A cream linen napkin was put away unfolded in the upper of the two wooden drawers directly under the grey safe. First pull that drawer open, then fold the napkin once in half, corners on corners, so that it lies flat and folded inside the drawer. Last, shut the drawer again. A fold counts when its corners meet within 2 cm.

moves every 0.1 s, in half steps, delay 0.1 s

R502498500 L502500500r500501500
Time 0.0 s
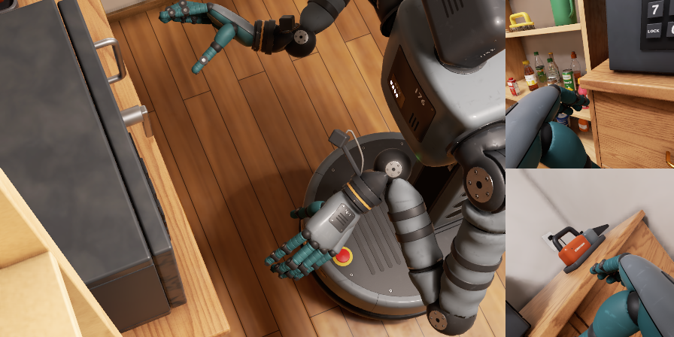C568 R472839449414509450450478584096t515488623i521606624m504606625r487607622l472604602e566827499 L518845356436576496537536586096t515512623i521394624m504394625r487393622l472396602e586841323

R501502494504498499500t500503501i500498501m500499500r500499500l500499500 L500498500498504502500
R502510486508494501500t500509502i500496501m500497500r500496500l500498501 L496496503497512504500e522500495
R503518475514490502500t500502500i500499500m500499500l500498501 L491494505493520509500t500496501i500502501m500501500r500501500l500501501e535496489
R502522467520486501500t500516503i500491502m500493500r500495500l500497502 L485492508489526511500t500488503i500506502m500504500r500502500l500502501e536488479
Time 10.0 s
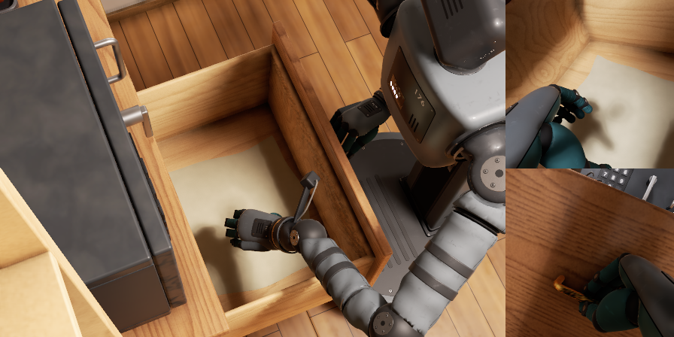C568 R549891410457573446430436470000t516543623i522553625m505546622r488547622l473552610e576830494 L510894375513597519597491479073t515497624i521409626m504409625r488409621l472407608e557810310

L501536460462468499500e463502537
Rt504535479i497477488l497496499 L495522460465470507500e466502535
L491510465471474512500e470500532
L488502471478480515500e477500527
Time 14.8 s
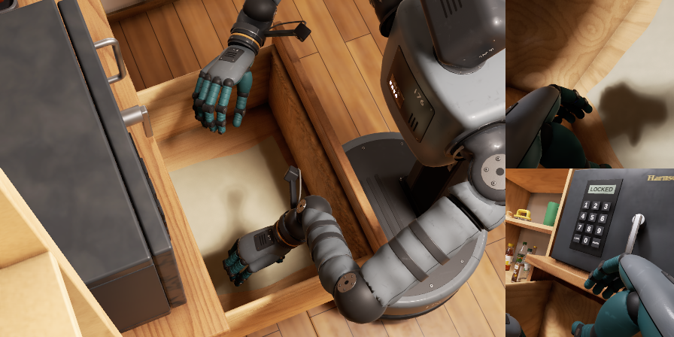C568 R492842408492564423449431448046t515516624i521577625m504577625r488578622l473580609e535796507 L507901360503598483598500518073t515497624i521409626m504409625r488409621l472407608e545811322

R467536498526494497500t500497500i500503500m500503500l500503500
R478528499522496497500
R484520500516498498500
R494510499
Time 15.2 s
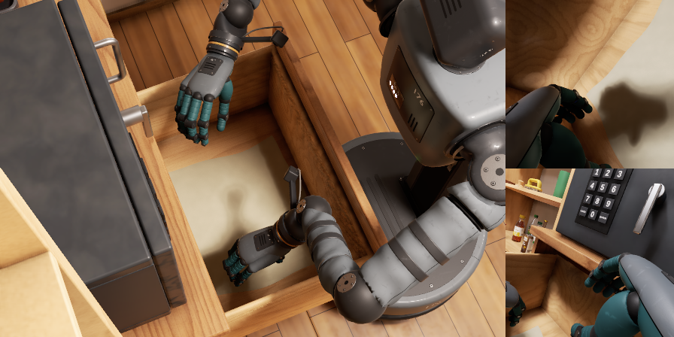C568 R485850408497576435450443435052t515514624i521580625m504580625r488581622l473583609e530799505 L507901360503598483598500518073t515497624i521409626m504409625r488409621l472407608e545811322

R500502500502500500500
hold
hold
hold
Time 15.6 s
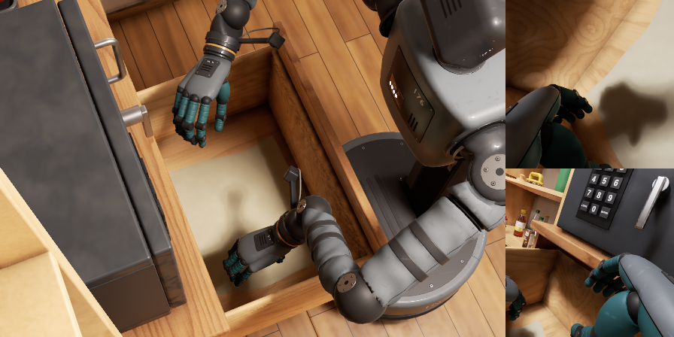C568 R485850408498578437450444434052t515514624i521580625m504581625r488581622l473583609e529799504 L507901360503598483598500518073t515497624i521409626m504409625r488409621l472407608e545811322

hold
R504498499
R506498499
hold
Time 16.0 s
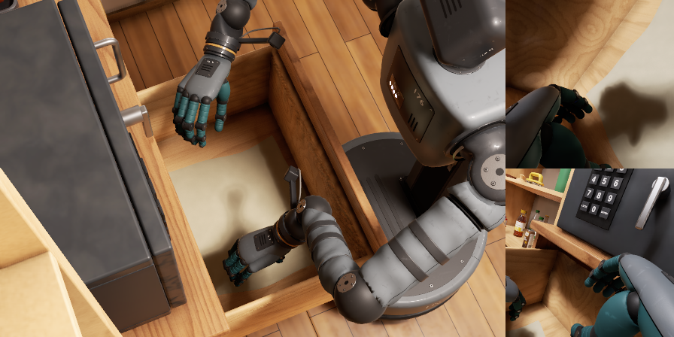C568 R485850408497577437450444434052t515514624i521580625m504581625r488581622l473583609e529799504 L507901360503598483598500518073t515497624i521409626m504409625r488409621l472407608e545811322

hold
hold
R502502500
R502510498501502496500
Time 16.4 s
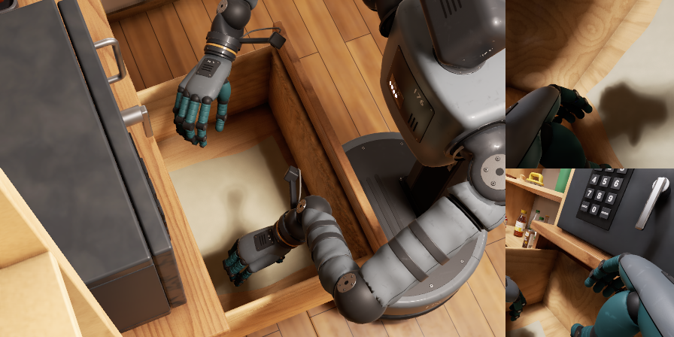C568 R485850408498578437450444434052t515514624i521580625m504581625r488581622l473583609e529799504 L507901360503598483598500518073t515497624i521409626m504409625r488409621l472407608e545811322

R501522496505508489500
R501534494506512483500
R503548492509516479500
R503560490513520474500
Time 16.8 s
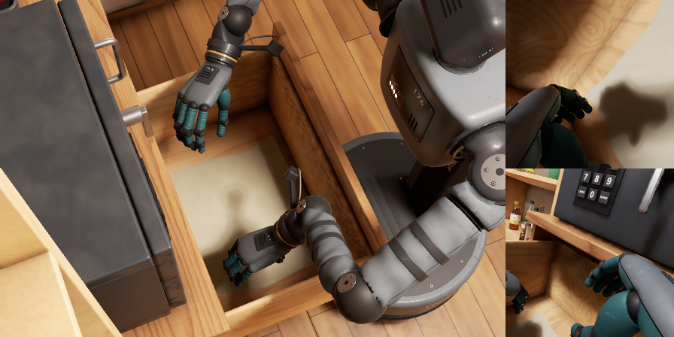C568 R485857407501580440441452435052t515514624i521580625m504581625r488581622l473583609e528801503 L507901360503598483598500518073t515497624i521409626m504409625r488409621l472407608e545811322

R508570487516522470500
R513576488518524469500
R515580490522526471500e472526469
R519582493527528472500e465520464
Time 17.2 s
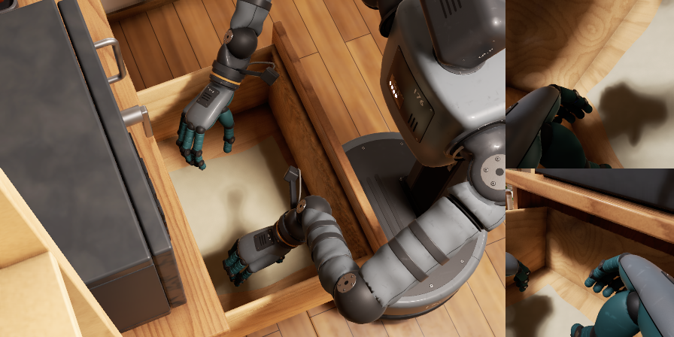C568 R487873405511586449422476443052t515514624i521580625m504581625r488581622l473583609e524807499 L507901360503598483598500518073t515497624i521409626m504409625r488409621l472407608e545811322

R516578498529528476500e463518461
R517574504532526482500e462516457
R512564513533524490500e462510455
R503554522534524496500e462504455
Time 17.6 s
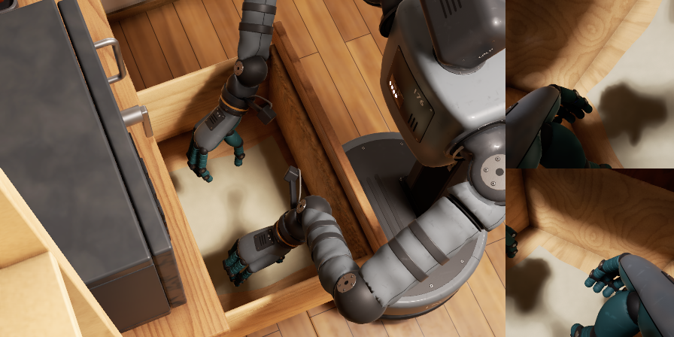C568 R490890406517593467409501458052t515514624i521580625m504581625r488581622l473583609e517812490 L507901360503598483598500518073t515497624i521409626m504409625r488409621l472407608e545811322

R495544527533524502500e462498457
R490532532531520506500e464492458
R484520532528518510500e469490462
R480512531524514513500e475492467
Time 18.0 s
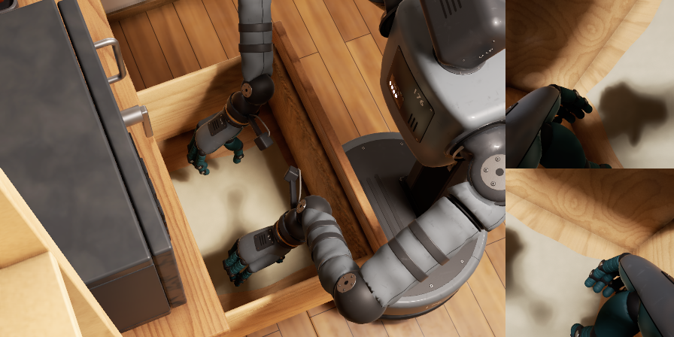C568 R488899413511599487403507475052t515514624i521580625m504581625r488581622l473583609e509811481 L507901360503598483598500518073t515497624i521409626m504409625r488409621l472407608e545811322

R481506527520512514500e480492472
R484500520513508510500e485494478
R490498513509504507500e490496485
R495498507504502503500e495498491
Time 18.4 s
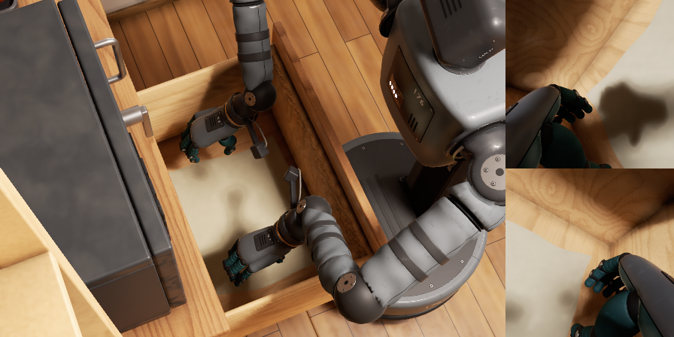C568 R483901419501600499401501483052t515514624i521580625m504581625r488581622l473583609e505809475 L507901360503598483598500518073t515497624i521409626m504409625r488409621l472407608e545811322

Re497500494
R502500500
hold
hold
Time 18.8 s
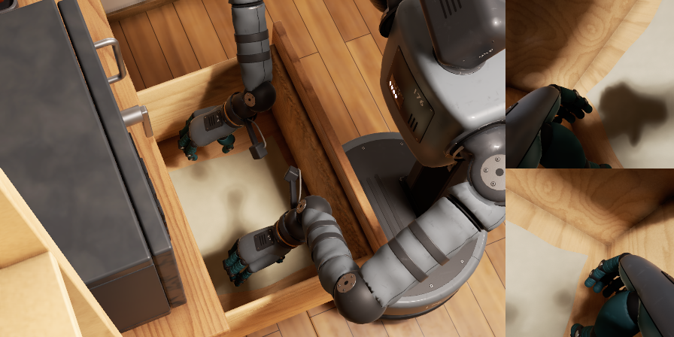C568 R483901419500600500401500484052t515514624i521580625m504581625r488581622l473583609e504809475 L507901360503598483598500518073t515497624i521409626m504409625r488409621l472407608e545811322

Lt500501500m500501500
Lt500504500i499496500m500513497r500507499l500502501
Lt500509500i497490500m500535482r500531490l502520503
Lt500513499i495487498m501541463r502548467l506545492
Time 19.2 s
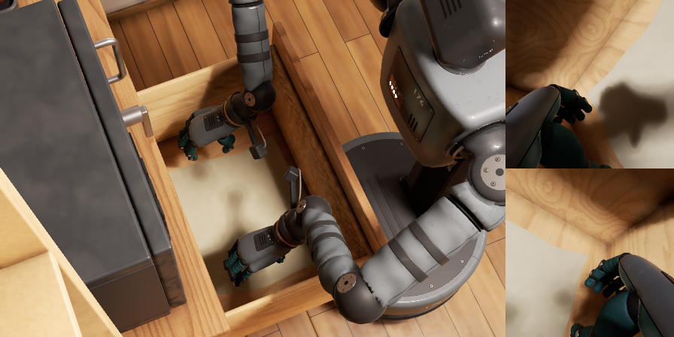C568 R483901419500600500401500484052t515514624i521580625m504581625r488581622l473583609e504809475 L507901360503598483598500518072t515499624i520406626m504418623r488414621l472408608e545811322

Lt500511499i496491498m502530455r502539451l507551466
Lr502518461l503530453
Ll501508465
Ll500497486
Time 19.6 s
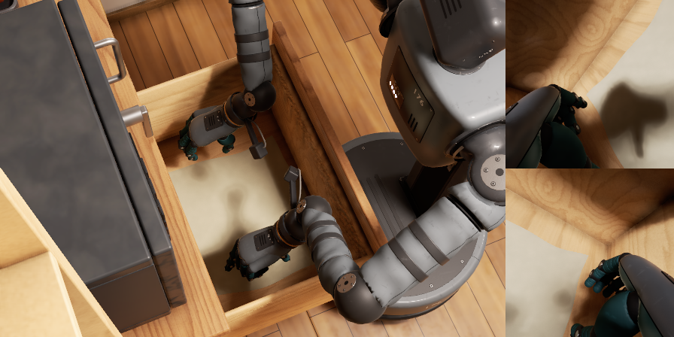C568 R483901419500600500401500484052t515514624i521580625m504581625r488581622l473583609e504809475 L507901360503598483598500518071t515512623i515395624m506456576r490460572l478463570e545811322

Lm500500499r500500498l501500497
Rt501499500i500501500m500499500 Lr500500498l501500498
Rt501494501i499508501m500489495r500494498l500498500 Lr500500498l500500498
Rt500485501i497517501m501471479r500477488l502482498 Lr500500498l500499497
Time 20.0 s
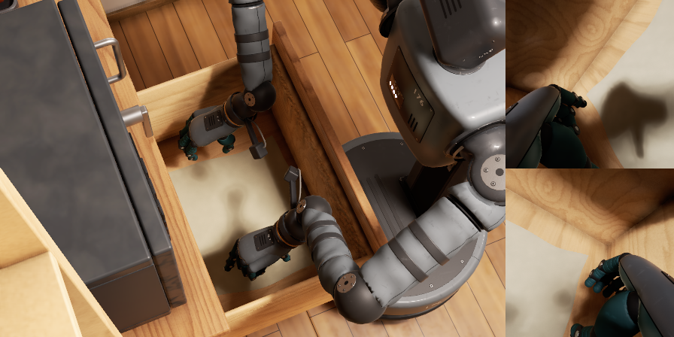C568 R483901419500600500401500484052t515513624i521581626m504580625r488580622l473583609e504809475 L507901360503598483598500518072t515512623i515395624m506456575r490460569l479461562e545811322

Rt500479499i495521498m502466460r502461465l505463484 Lr500500498l500500498
Rt500481498i496516497m501477458r502468452l505461463
Rm501492476r502486460l503477458
Ri499503499m501498492l500494471
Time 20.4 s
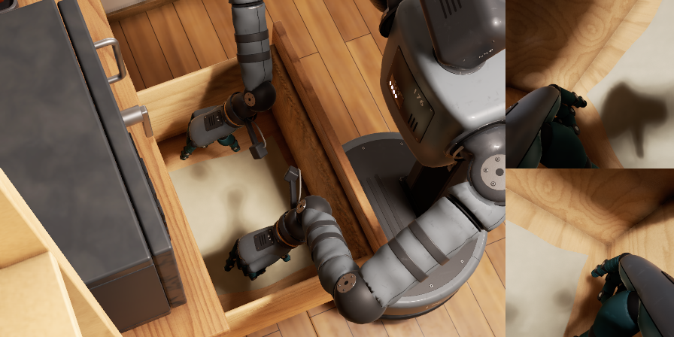C568 R483901419500600500401500484069t515490624i516605624m506544581r490540578l478540582e504809475 L507901360503598483598500518072t515512623i515394624m506456575r490460566l479461560e545811322

Rm500500495l501499489
Rl501500498
R502500500t500501500i500499500l501500498 L502502500t501499500i500501500
R502506500 L502506500
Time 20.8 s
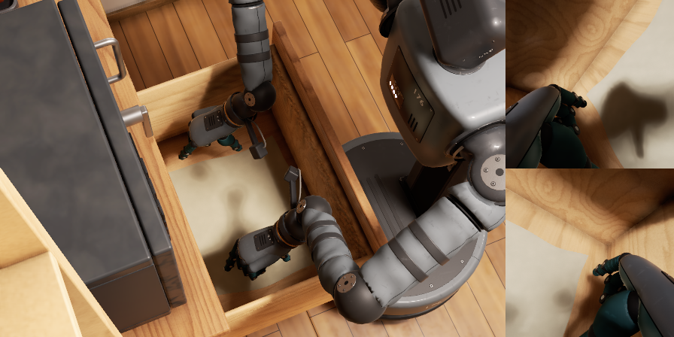C568 R483901419500600500401500484072t515488623i515606624m506543574r490540567l479538563e504809475 L507901360503598483598500518071t515512623i515395624m506456575r490460566l479461560e545811322

R504512499502500502500t500503501i500497501 L502510502t500496501i500503501e508518501
R504514499l500500498 L502516500498500500500t500498501e512524500
R502516500t500505501i500495501 L502518498t500495501i500505501e512524502
R502518500502500500500 L502518500e511522505
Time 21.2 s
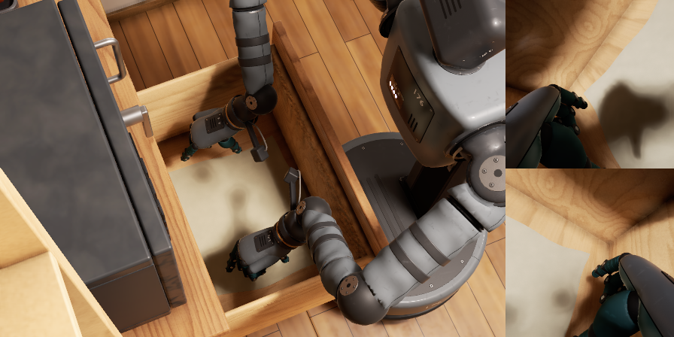C568 R483904419500600501401500484067t515491624i516602625m506543574r490540566l479539561e504811474 L507904360504598482598500518067t515509624i515398625m506456575r490460566l479461560e546814322

R504520499t500505500i500495500 L502518500t500496500i500504500e509520507
R504520499502500500500t500511502i500488502m500500499r500500499l501500499 L502520500498500500500t500489502i500512502m500500498r500499499l500500499
R502518500t500502500i500497500m501500500 L502520500t499498500i499503500m500500499r500499500l501500500
R504518499502500502500t500503500i500496500 L502518500t500495501i500505501
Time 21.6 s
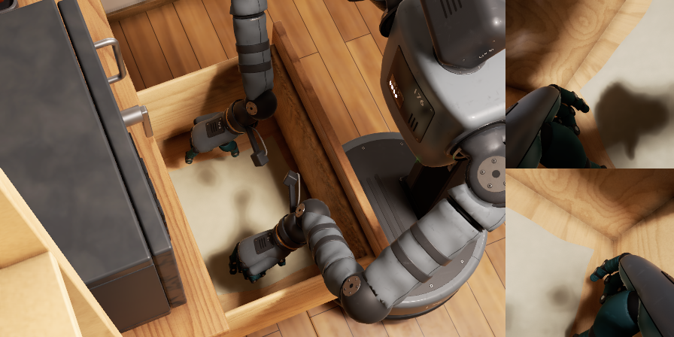C568 R484908419500600502401501484053t515500625i516592626m506543574r490540566l479539560e505813471 L507908360504598481598500518053t515500625i515408626m506456574r490460566l479461559e548818324

R504518501t500512500i500487500m500500498r500500498l500501498 L502518500t500485500i500514500m500500498r500500498l500500498
R502518502t499499500i499499500m500500501r500500501l500501500 L502520502t500499499i500502499m500500501r500501500l500500501
R504518499502500500500t500501499i500500499r500500501l500500501 L502518502498500500500t500502499i500498499r500500501l500500501
R502518498t500498499i500501499m500500501 L502518500t500504499i500498499r500500501l500500501
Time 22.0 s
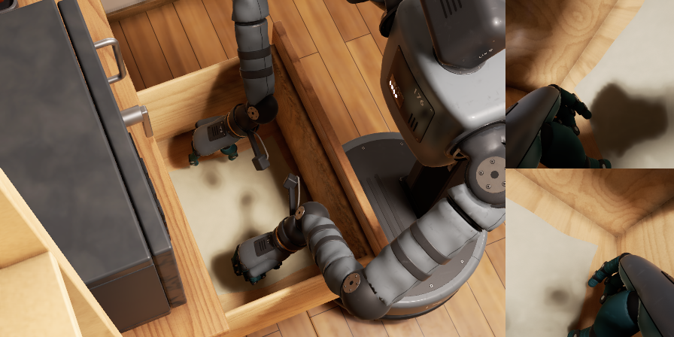C568 R484912420500600503401500484046t515504625i515587626m506543574r490540565l479540559e505816469 L507912360504598481598500518043t515494625i515414626m506456573r490460565l479461559e549821326

R504518499502500500500t501513500i501486500m500500498r500500498l500500499 L502518498t501487500i501515500m500500498r500499498l500500498
R504516499t500501500i500498500m499500500r499500500l501500500 L502518500t500499500i500501500m501500500r500500499l501500500
R502514500502500502500t500503500i500501500m500500501r500500501l500500501 L502516500t500498500i500499500r500500501l500500501
R502512500i499505500r500500501l500500501 L502512500498500500500m500500501r500500501l500500501
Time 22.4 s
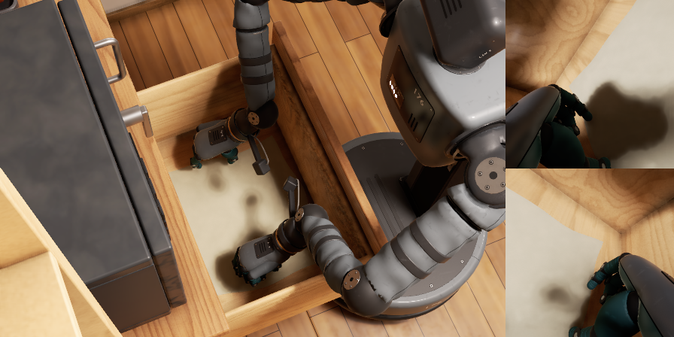C568 R484916419500600505401501484039t515508625i516582626m506543574r490540565l479539559e506819467 L507917360504598480598500518039t515491625i516418626m506456574r490460565l479461559e550823328

R502514500e498506486 L502512500
R502516500 L502518500
R500514500 L502516500
hold
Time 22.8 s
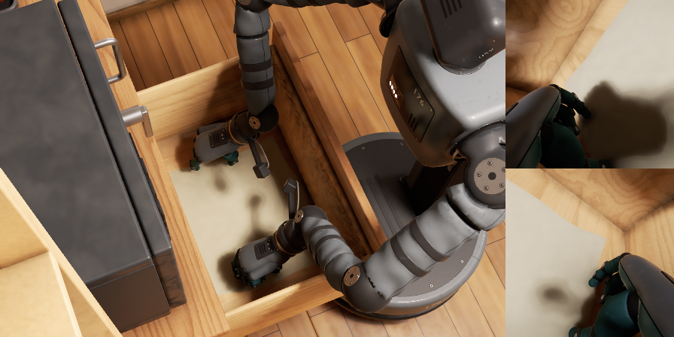C568 R484920420499600505401500484040t515509625i515585626m506543575r490540566l479539560e506821465 L507920360504598479598500518040t515491625i515416626m506456574r490460566l478461560e550826330

Rt500501500i501499500 L502502500
Rt500508500i501493500m500500498r500500498l500500498 Li500499500
Rt501515499i502486499m500500497r500500497
Rt502527496i503474496m500500497r500500497l501500497 Lt500495500i500505500
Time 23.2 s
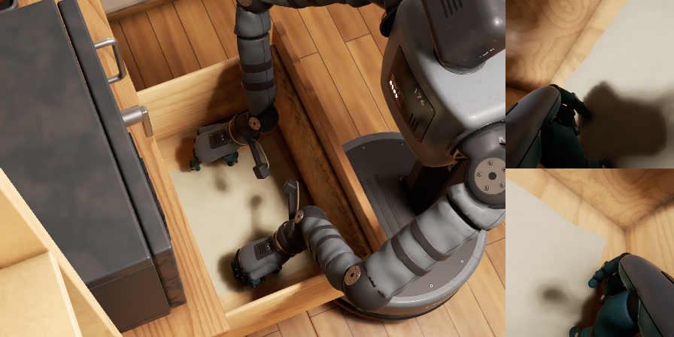C568 R484920419499600505401500484036t515512625i515581626m506543573r490540565l478539559e507821465 L507920360504598479598500518040t515491625i515416626m506456574r490460566l478461560e550826330

Rt504541487i505462487m500500497r500500497 Lt500490500i500510500
Rt504541483i505463483m500500497r500500497l501501497 Lt500489500i500512500
Rt503529486i500475487m500500497r500500497 Lt500490500i500512500
Rt504524489i497480490m500500497r500500497l500500498 Lt501490500i501513500
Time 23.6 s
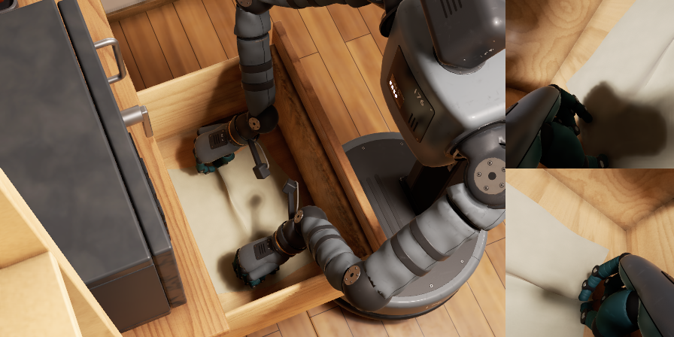C568 R484920419500600505401500484000t514542619i521553620m507543569r490540561l479540555e507821464 L507920360504598479598500518028t514484625i515425626m506456574r490460566l478461560e550826330

Rt507525487i503476487m500500497r500501497l500500498 Lt501490500i501507500
Rt508526487i504474486m500500497l500500498 Lt501490499i501508499
Rt507522490i503477489m500500497r500501498l500501498 Lt501485496i502519495m500500499r500500499l500500499
Rt507517494i503482493m500500497r500501498l500501498 Lt503470488i505534486m500500497r500500497l501500497
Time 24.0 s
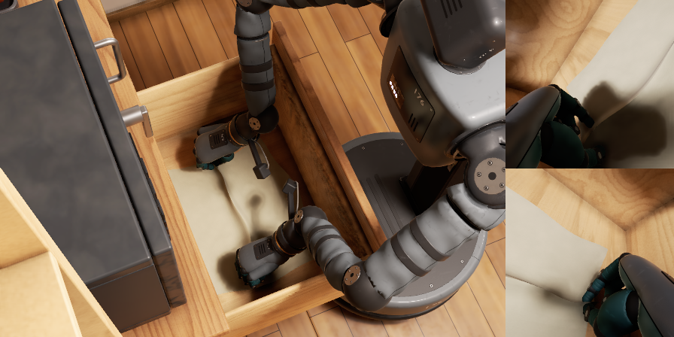C568 R484920419499600505401500484000t511542620i517554622m507543566r490541558l479540553e507821465 L507920360503598479598500518012t515472624i516434626m506456574r490460566l478461560e550826330

Rt506511497i502489496m500501498 Lt505464482i508538479
Rt506507499i501493498r500501499l500501499 Lt503476489i504523488m500500497r500500497l501499497
Rt505504500i500496499m500501499r499501499 Lt502483493i503516492m500500497r500500497l501499497
Rt504501501i499498500 Lt501490497i501510497m500500497
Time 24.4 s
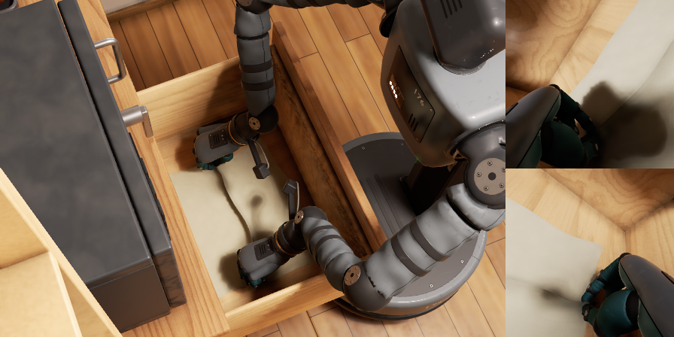C568 R484920419499600505401500484000t511541622i518554623m507544563r490542556l478541551e506821465 L507921360504598479598500518000t516462622i517449622m506456570r490460562l479460556e550826330

Rt504500501i499500500m500500501r500501500 Lt501497500i501504500m500500497r500500497l500500498
Rt504499501i500501501m500500502r500500502l501499501 Lt500502501i499499501m500500497l500500498
Ri500502501m500500504r500500503l501499502 Li500499501m500500497r500499497l500500498
Rt502499501m500499504r500499504l501499503 Lr500499499l500499499
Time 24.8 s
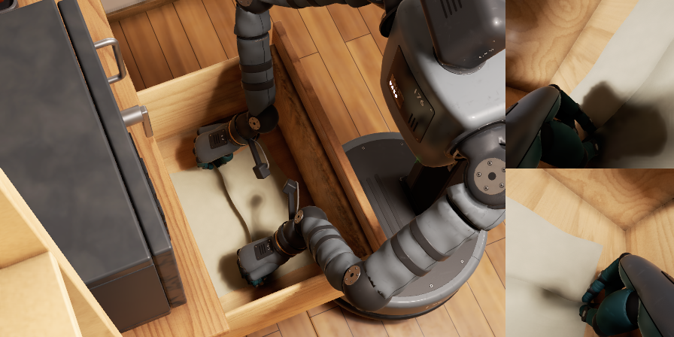C568 R484920419499600505401500484000t514539623i517555624m507545564r490542557l478541552e507821465 L507920360504598479598500518000t515464623i517448623m506456567r490460559l479460553e550826330

Rm500499504r500499503l500499503 Lm500499500r500498500l500499501
Ri499501501m500499503r500499503l500499503 Lm500500502r500499501
Rt501499500m500500503r500499503l500499503 Lt500501501i499498501r500500502l500501502
Rm500500503 Lm500500502l500500501
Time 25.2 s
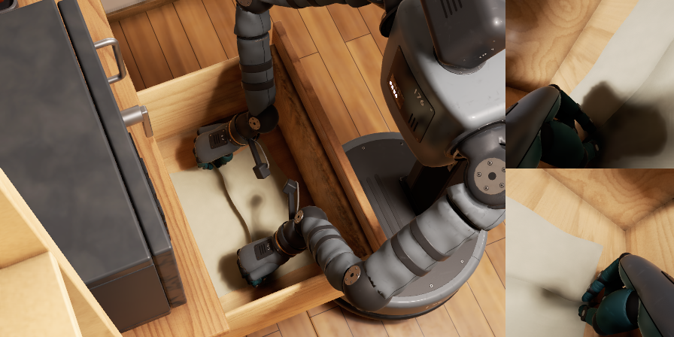C568 R484920419499600505401500484000t514539624i516556625m507543569r490541561l478540555e507821465 L507920360504598479598500518000t515464623i517448624m506456567r490458559l479459554e550826330

Rr500500502 Lt500502501i499495501m500500502r500500502l500500502
Rl501500501 Li499494501m500501504r500501504l501501503
Rm500500501 L502498500t500508501i498487501m500501504r500501505
Rr500500501 Lt500503501i499492501m500501504l500501503
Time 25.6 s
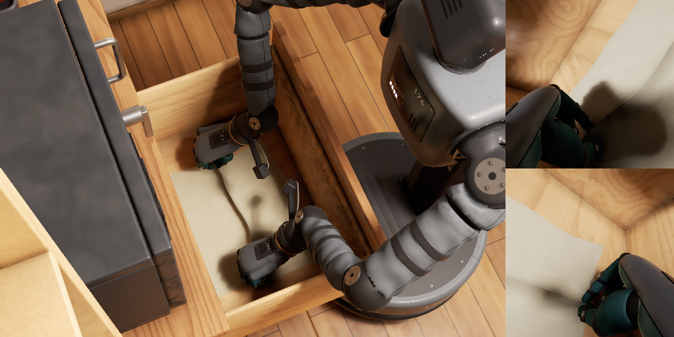C568 R484920419499600505401500484000t515538624i516555625m507543571r490541564l479539557e507821465 L507920360504598479598500518000t515465624i516445624m506457570r491459563l479460557e550826330

Rl500500501 L502496500t500507501i499489501m500500502
L504492501t500508500i499489500m500500502l500500502
L508492503i499492500
L510496503i500496500
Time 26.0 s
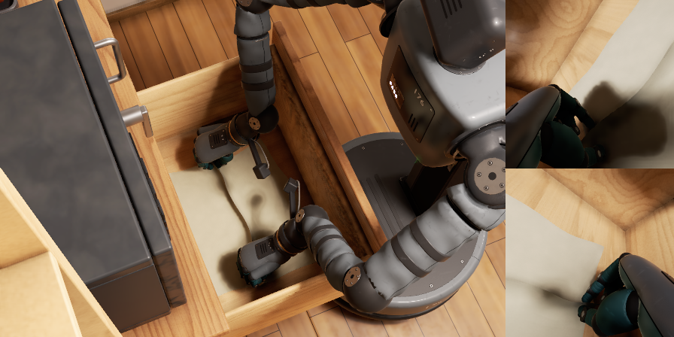C568 R484920419499600505401500484000t515538624i516555625m507543572r490541564l479539558e506821465 L508919360504598479598500518016t515475625i515431625m506457574r490460565l479461559e550826330

hold
Rm499500501
L502500500
hold
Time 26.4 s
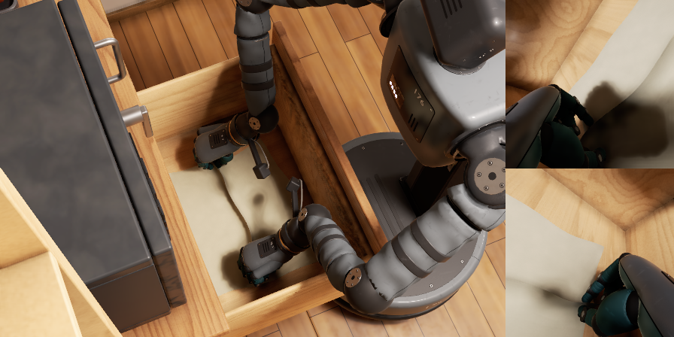C568 R484920419499600505401500484000t515538624i516555625m506543573r490541564l479539558e507821465 L509919361504598479598500518019t515477624i515429625m506457574r490460566l479461560e551826329

Lt501497500i500502500
L502502500500500502500t500495499i500504499
L502504500t501485497i501514497m500500498r500500498l500500498e510510499
L502506498t500499500i500501500m500499500r500500501l501500500
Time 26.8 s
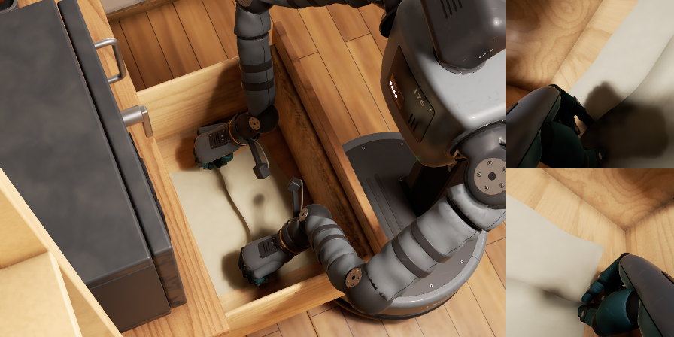C568 R484920419499600505401500484000t515538624i516555625m506543573r490541564l479539558e507821465 L509919361503598479598501518014t515474624i515432625m506457574r490460565l479461560e551826329

L502506498t501490498i501510498m500500499r500500499l500500499
Lt499506502i499495502m500500501r500500501l500500501
Lt500505501i499496501
Lt500504501i499497501
